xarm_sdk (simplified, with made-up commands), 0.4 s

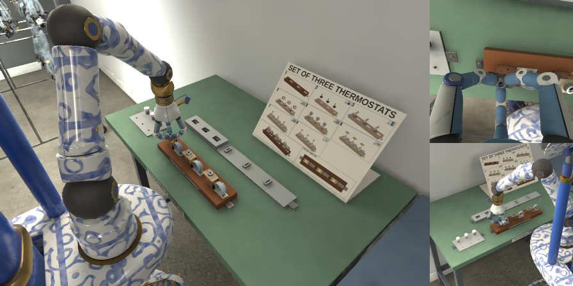R 337 302 912, 1 0 -100, -23 -97 0, 14, tips 0 -16 132, 13 7 132, -14 7 132. Base. Camera 124 -490 1559, 34 68 -65, 89 -46 -2
arm.set_servo_cartesian([336.7, 301.6, 912.0, -179.8, -0.4, -13.2])
arm.set_gripper_position(84)
arm.move_thumb(0.0, -15.6, 132.2)
arm.move_index(12.7, 6.7, 132.0)
arm.move_middle(-13.6, 6.8, 131.9)
base.move(0.0, 0.0, 0.0)

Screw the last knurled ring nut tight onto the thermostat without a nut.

arm.set_servo_cartesian([336.6, 301.7, 912.8, -179.7, -0.4, 7.9])
arm.set_gripper_position(119)
arm.move_thumb(0.0, -17.6, 132.1)
arm.move_index(15.2, 8.0, 132.0)
arm.move_middle(-16.1, 7.9, 132.0)
base.move(0.0, -0.1, 0.0)
